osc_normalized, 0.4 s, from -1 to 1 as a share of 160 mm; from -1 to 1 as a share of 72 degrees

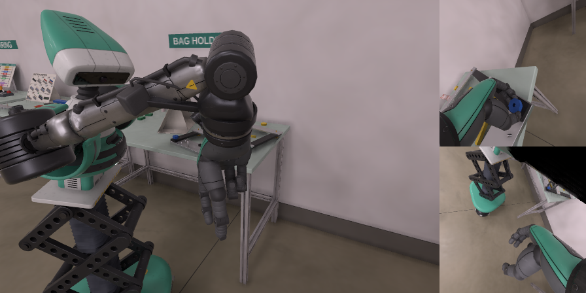R 471 -525 305, 7 -34 -94, -16 92 -35, 44, tips 15 17 124, 24 76 125, 6 77 126, -10 40 66, -22 39 60. L 504 285 48, 0 1 -100, -97 -24 0, 23, tips 16 -28 124, 24 -68 125, 6 -65 125, -10 -43 56, -22 -42 51. Base. Camera 472 -822 545, 1 92 -38, 100 -2 -2

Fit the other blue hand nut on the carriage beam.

[0.000, 0.000, 0.000, 0.000, 0.000, 0.000, 0.07, 0.000, 0.000, 0.000, 0.000, 0.000, 0.000, 0.000, 0.000, 0.000, 0.000, 0.000, 0.000, 0.000, 0.000, 0.000, 0.002, 0.007, 0.000, -0.003, 0.002, -0.495, 0.82, -0.006, 0.032, 0.016, 0.000, -0.009, 0.003, 0.000, -0.008, 0.002, 0.000, 0.000, 0.000, 0.000, 0.000, 0.000, 0.000, 0.000, 0.000]
